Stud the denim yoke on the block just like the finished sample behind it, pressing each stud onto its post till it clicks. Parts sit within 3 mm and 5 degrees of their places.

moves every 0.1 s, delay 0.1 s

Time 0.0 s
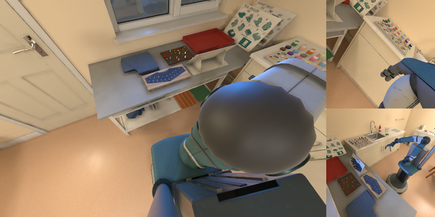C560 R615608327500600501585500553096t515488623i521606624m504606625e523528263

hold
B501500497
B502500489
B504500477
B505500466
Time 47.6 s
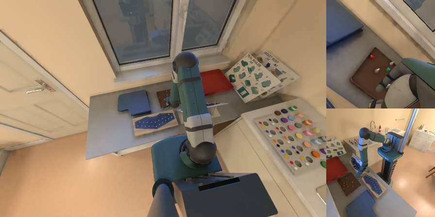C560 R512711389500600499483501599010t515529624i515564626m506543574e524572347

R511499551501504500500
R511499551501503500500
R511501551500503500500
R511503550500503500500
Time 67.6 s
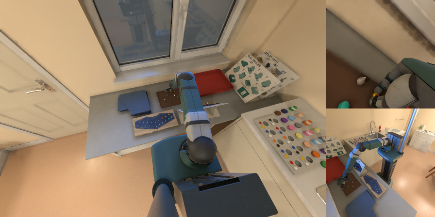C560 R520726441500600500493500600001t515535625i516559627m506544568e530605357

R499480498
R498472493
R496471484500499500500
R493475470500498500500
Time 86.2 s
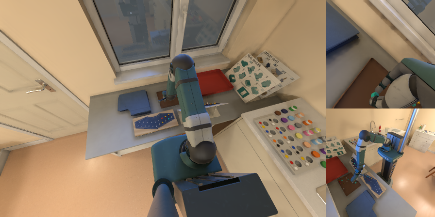C560 R502711395500600500476500597002t515535625i516559625m507544568e517573346

R483500444500492500500
R483501444499492500500
R483501444499492500500
R483501447499491500500
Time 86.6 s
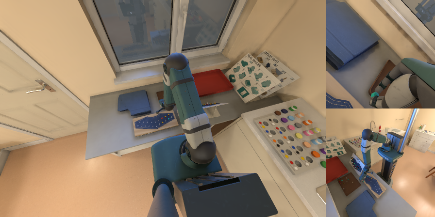C560 R495711372500600500465500594002t515535625i516559625m507544568e509570342

R484502451499491500500
R488505463499493500500
R492508478500496500500
R496507490500498500500
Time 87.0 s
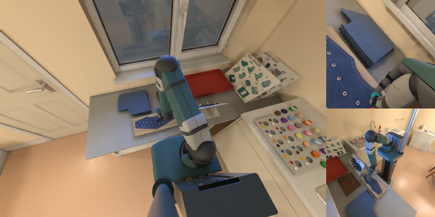C560 R490712355500600500455500589002t515535625i516559625m507544568e502573340

hold
hold
hold
hold
hold
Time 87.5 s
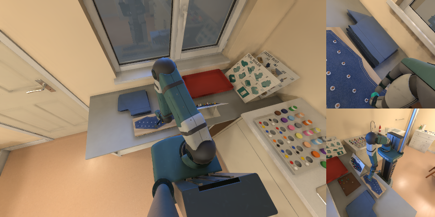C560 R490714353500600500453500589002t515535625i516559625m507544568e501574340

R500508500500500500500
R500516500
R500516500
R500510500
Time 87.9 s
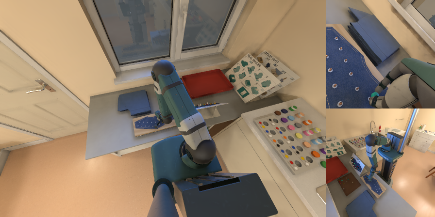C560 R490718353500600500453500589002t515535625i516559625m507544568e500579342

R501506499
R501505499
R500504500
hold
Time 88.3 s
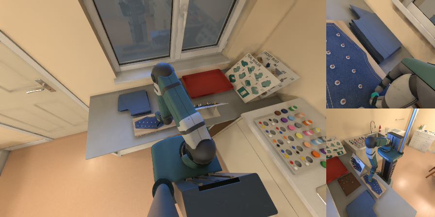C560 R490721353500600500453500589002t515535625i516559625m507544568e499581343

hold
Rt500505499i500496499
Rt500502500i500499500
Rt500499500i500501500
